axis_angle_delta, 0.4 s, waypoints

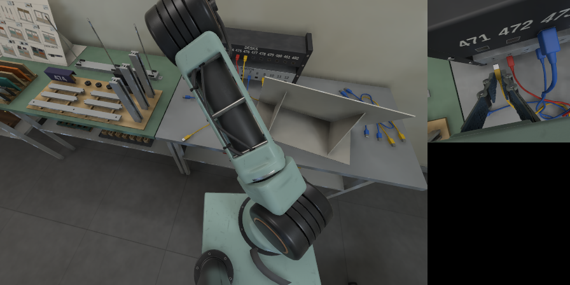R 678 191 840, 33 -6 -94, -18 -98 0, 13. Base. Camera -14 137 1406, 49 1 -87, 3 -100 0

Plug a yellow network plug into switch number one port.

position: 0.8 -0.2 0.0; rotation: 0.18 0.10 0.98 0.1; gripper: 0.0
base: 0.0 0.0 0.0
